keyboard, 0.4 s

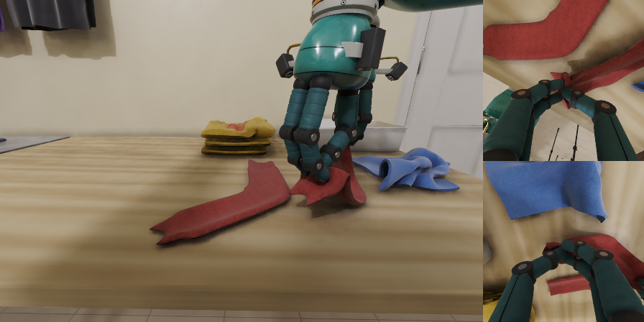R 195 74 387, -1 100 -6, -7 -6 -100, 0, tips 0 -4 142, 12 5 145, -12 3 145. L 91 77 231, -5 100 -3, 86 6 50, 0, tips 0 5 142, 12 -8 145, -12 -7 145. Base. Head 0 17. Camera 927, 0 30 96, 100 0 0

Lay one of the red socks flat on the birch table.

R> a4 r26 L> a3 r25
